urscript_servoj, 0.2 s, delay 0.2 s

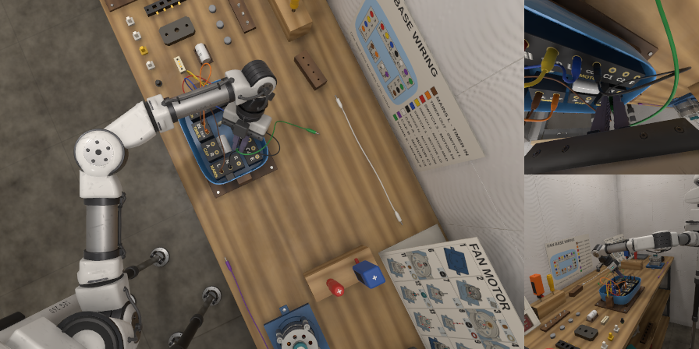R joints -42 98 103 76 -126 -106 137, 721 34 957, -57 -11 -81, 18 -98 1, 8. Torso joints 672. Base. Camera 621 -109 1943, 8 5 -100, 58 -82 0
servoj([-0.7378, 1.7147, 1.7965, 1.3197, -2.1945, -1.8519, 2.3926])
rq_move(236)
set_torso([0.672])
set_base([0.000, 0.000, 0.0000])

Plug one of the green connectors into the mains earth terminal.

servoj([-0.7773, 1.7213, 1.7681, 1.4496, -2.2132, -1.8165, 2.3022])
rq_move(255)
set_base([0.000, 0.000, -0.0003])
